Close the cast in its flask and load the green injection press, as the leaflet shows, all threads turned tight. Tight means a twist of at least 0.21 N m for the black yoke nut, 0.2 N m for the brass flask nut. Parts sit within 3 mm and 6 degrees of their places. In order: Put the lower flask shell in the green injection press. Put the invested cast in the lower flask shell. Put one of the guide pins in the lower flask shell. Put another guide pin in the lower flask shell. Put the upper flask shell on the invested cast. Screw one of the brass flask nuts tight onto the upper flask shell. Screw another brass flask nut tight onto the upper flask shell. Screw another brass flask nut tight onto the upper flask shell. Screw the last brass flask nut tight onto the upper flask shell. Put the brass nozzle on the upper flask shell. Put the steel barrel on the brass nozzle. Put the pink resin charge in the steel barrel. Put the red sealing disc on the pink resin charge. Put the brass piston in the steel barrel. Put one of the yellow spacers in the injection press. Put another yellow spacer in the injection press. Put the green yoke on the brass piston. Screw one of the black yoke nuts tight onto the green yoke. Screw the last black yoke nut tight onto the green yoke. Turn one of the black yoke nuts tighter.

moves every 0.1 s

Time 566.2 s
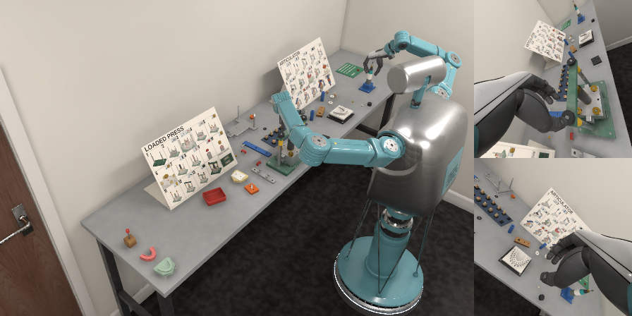C540 R666771740500600500424500565028t515525624i523569625m507568626e751753727 L548781641500600500497500400040t515481624i524426625m506426625e566743550

L517489518500469500500
L518491519500468500500
L518494520501468500500
L518496520501468500500
L518498520500468499500
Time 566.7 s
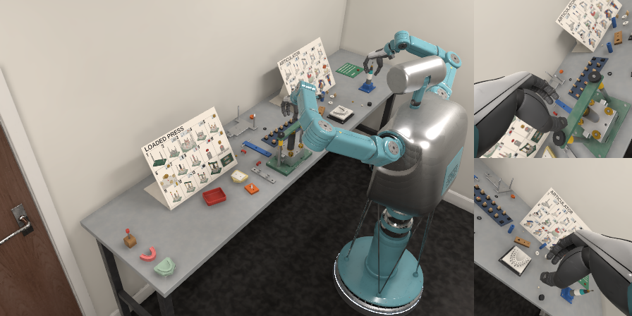C540 R666771740500600500424500565028t515525624i523569625m507568626e751754727 L557777651499600500551500414040t515481624i524426625m506426625e569730557

L518499520500468499500
L518501520500469500500e513473540
L518502519501469500500e516475544
L518503519501468500500e518480547
L518506519500468500500e519486549
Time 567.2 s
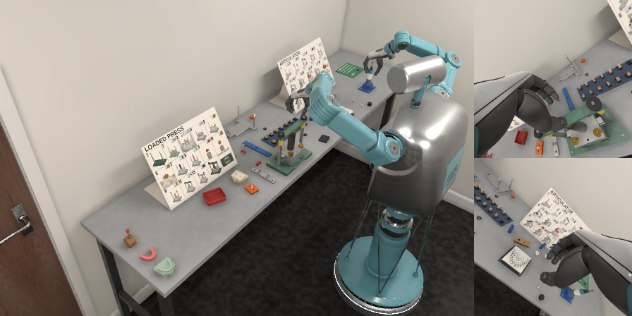C540 R666772740500600500424500565028t515525624i523569625m507568626e751753727 L566778661500600500589500455040t515481624i524426625m506426625e576717579

L517508520500469500500e521490550
L516511519500469500500e521496549
L515514516500469500500e517506547
L513517513501470500500e510516542
L508522509501475500500
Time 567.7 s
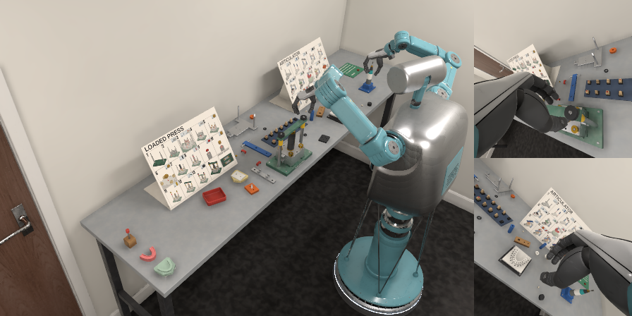C540 R666772740500600500424500565028t515525624i523569625m507568626e751753727 L574784670500600500599500510040t515481624i524426625m506426625e585718604

L504523505500482500500
L501519501500491500500
L500513500500497500500
L500507499
L500502500
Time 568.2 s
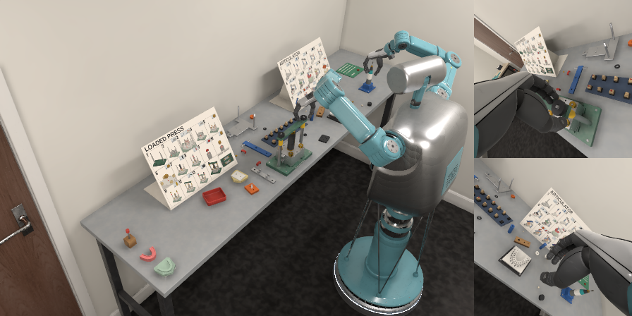C540 R666772740500600500424500565028t515525624i523569625m507568626e751753727 L575793672500600500596500527040t515481624i524426625m506426625e585723610

hold
hold
L500500502500502500500t500495500i500504500m500504500
L500500503500505499500t500490500i500510500m500510500
L500501502500510499500t500496500i500501500m500501500
L500501500500515500500t501484496i499507498m500507497e490502488
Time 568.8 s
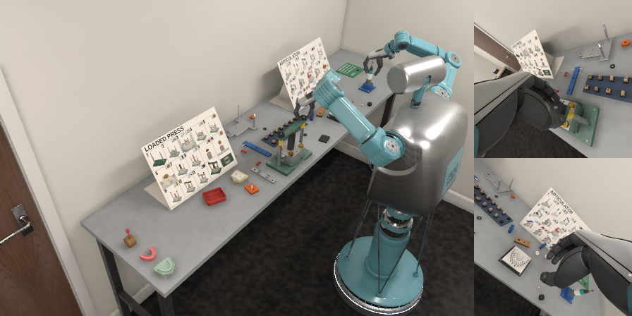C540 R666772740500600500424500565028t515525624i523569625m507568626e751753727 L575793672501600500598500520028t515474624i524432626m506432625e584723609

L501500500501518500500t503473490i498513496m500512495e486505485
L500500500501518500500t504464484i497519494m499518493
L500499500500518500500t503467485i497519494
L500499500500519500500t502465484i497520493m500517493
L499499500500519500500i498521493
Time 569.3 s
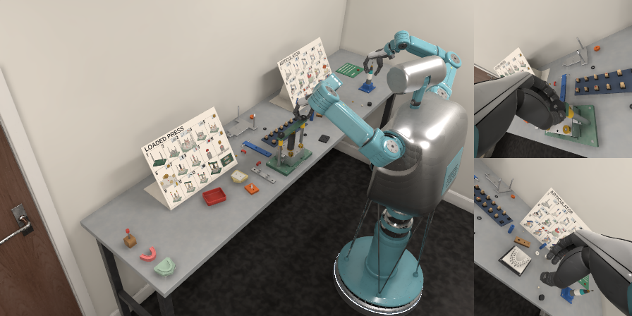C540 R666771740500600500424500565028t515525624i523569625m507568626e751754727 L575793672500600500599500487021t519469623i523432625m504434624e579725601

L499499500500519500500t499466484
L500499501500519500500i498519494m501515494
L500499500500518500500t495467485i497517494m500514494
L500499499500514500500t494469486i497516495
L500500499500509500500t493470487m500513495
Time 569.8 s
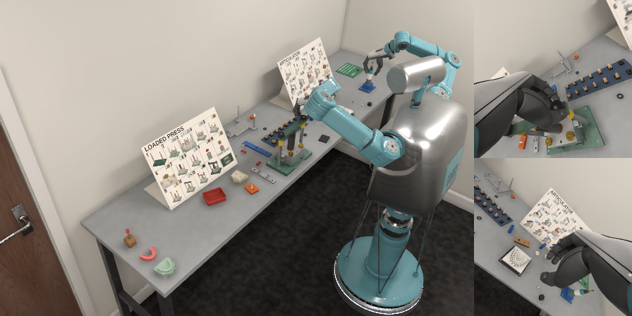C540 R666772740500600500424500565028t515525624i523569625m507568626e751754727 L575793672500600500591500458020t522469623i524434625m505435624e574726594

L499499499500507500500t492471487i498516495
L499499499500506499500t492472488m501512495
L499500499500506499500t491472488i498515495
L499500499500507500500
L499500499500507500500t489473488e499498494
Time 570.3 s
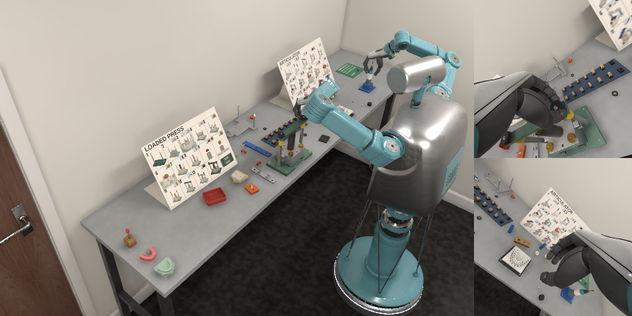C540 R666772740500600500424500565028t515525624i523569625m507568626e751754727 L575793672500600500585500448020t522469623i523434625m505435624e573727591

L499500499500507500500
L499499499500507500500
L499500499500507500500t488473488i499515495
L500500500500498500500
Lt487473488m501511496
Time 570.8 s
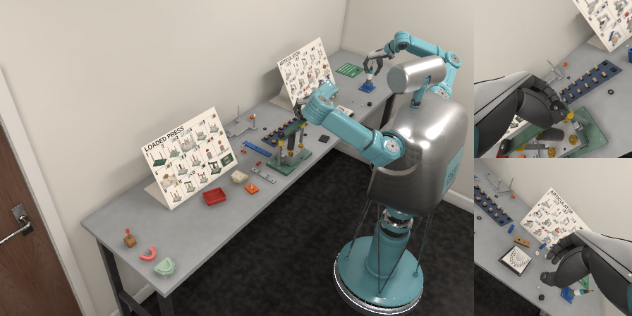C540 R666772740500600500424500565028t515525624i523569625m507568626e751753727 L575793672500600500581500442020t521469623i524434625m505435624e572727590

hold
L499500499500501500500t487473488i499513496
hold
Lt494482494i499509498m500509497
Lt498496499i499502500m500502500
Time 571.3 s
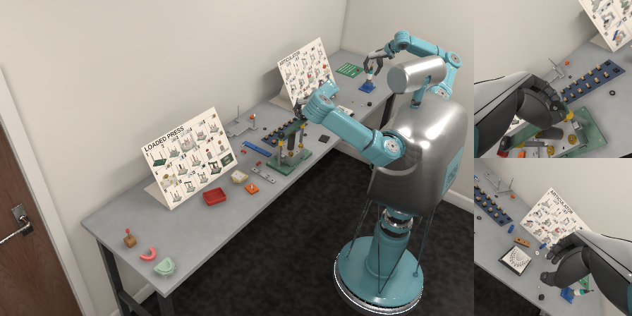C540 R666772741500600500424500565028t515525624i523569625m507568626e751753727 L575793672500600500583500444021t519470623i525435625m506434625e572727590

Lt501500500i499499500m500499500
Lt500501500i499498500
Lt499501500i500498500m500498500
Lt498502500i500498500m500498500
Lt497507500i500494500m500494500
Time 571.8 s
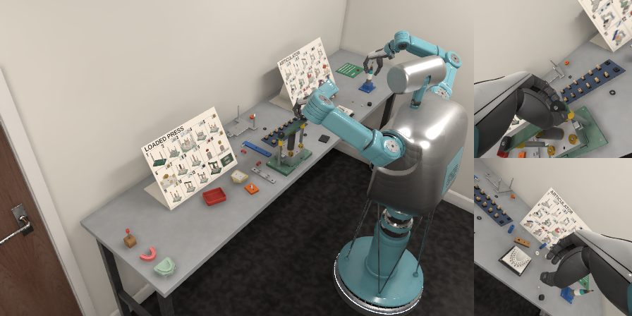C540 R666772740500600500424500565028t515525624i523569625m507568626e751753727 L575793672500600500582500443027t521473624i524431625m506431625e572727590

Lt495508500i500494500m500495500
Li500497500m500497500
Lt497502500
L500497500
L500490500
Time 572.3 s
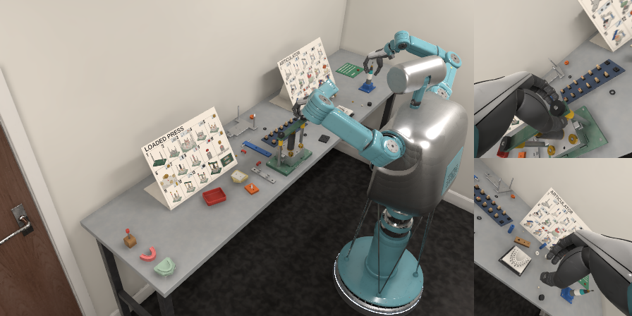C540 R666772740500600500424500565028t515525624i523569625m507568626e751753727 L575793672500600500582500443038t516480624i524427625m506427625e572727590

L499481497
L496472489500501500500
L491468479500502500500
L487473467e497493460
L484482458500502500500e496498452
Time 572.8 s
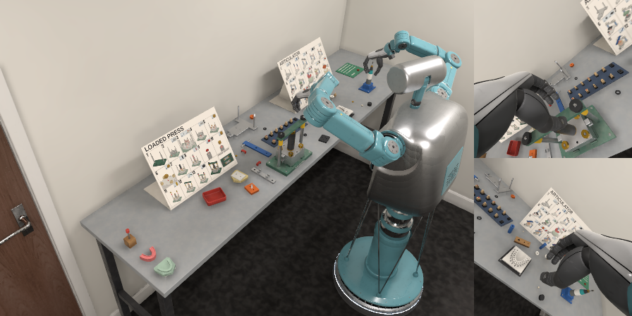C540 R666772740500600500424500565028t515525624i523569625m507568626e751753727 L572780664500600501581500442038t516480624i524427625m506427625e572723578

L482488454499502500500e495505448
L481492453499503500500e496512447
L481494453e499515448
L481495453500502500500
L481495453499502499500
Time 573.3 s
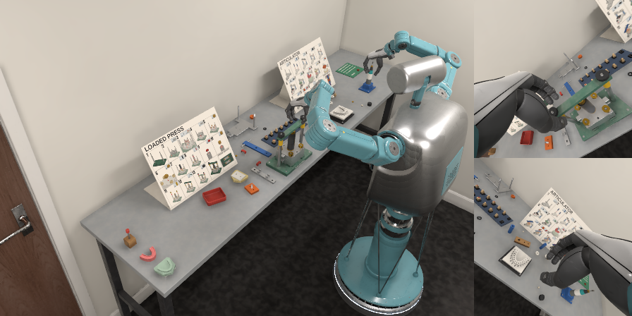C540 R666772740500600500424500565028t515525624i523569625m507568626e751753727 L562775639500600501579501438038t516480624i524427625m506427625e571729550

L481495453499502499500
L482496453499502500500
L482496455500502500500
L484496460500502500500
L487496467499502500500
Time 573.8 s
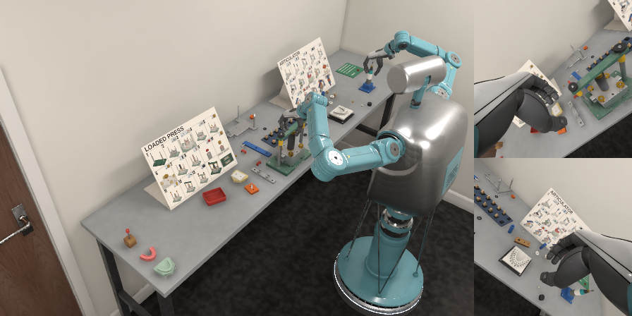C540 R666771740500600500424500565028t515525624i523569625m507568626e751753727 L553773615500600501576500435038t516480624i524427625m506427625e576745528

L491496477
L494497486
L497498494
L499499498500500500500
L500500500
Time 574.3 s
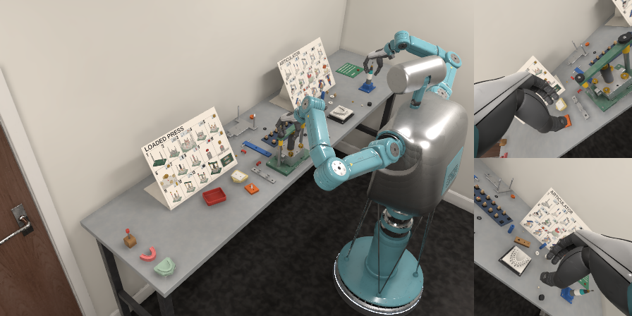C540 R666772740500600500424500565028t515525624i523569625m507568626e751753727 L550771608500600500575500434038t516480624i524427625m506427625e578749524

hold
hold
hold
hold
hold
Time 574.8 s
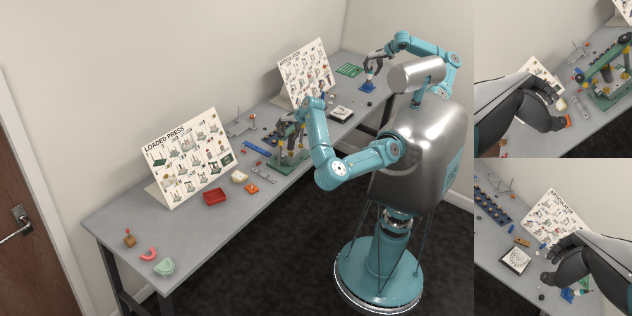C540 R666772740500600500424500565028t515525624i523569625m507568626e751753727 L550771608500600500575500434038t516480624i524427625m506427625e578749524

hold
hold
hold
hold
hold
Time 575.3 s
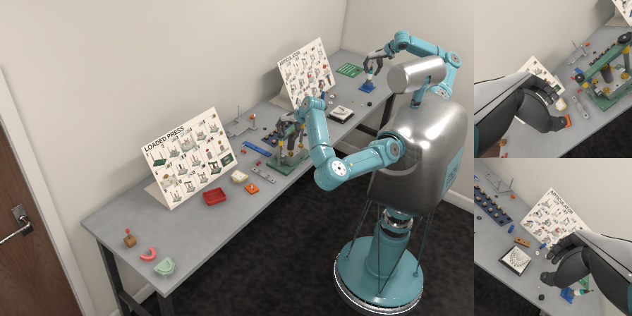C540 R666772740500600500424500565028t515525624i523569625m507568626e751753727 L550771608500600500575500434038t516480624i524427625m506427625e578749524

done
